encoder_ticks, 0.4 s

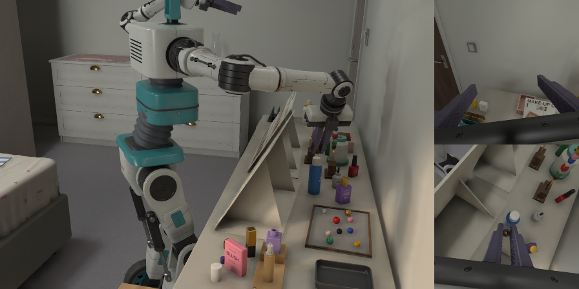R joints 98 92 -105 89 -64 78 -81, 388 -475 176, 12 43 -89, 96 -29 0, 14. L joints 25 98 22 133 93 -53 -135, 444 255 570, 89 -35 -29, -32 -94 14, 128. Torso joints 382. Base. Camera -429 -1552 640, 38 87 -33, 92 -40 1
3168,3094,851,3062,1324,2936,1132,14,2331,3164,2303,3564,3103,1443,507,128,382,0,0,2048

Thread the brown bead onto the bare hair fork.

3186,2987,911,3109,1324,2953,1264,0,2331,3162,2303,3563,3103,1442,506,128,382,0,0,2048
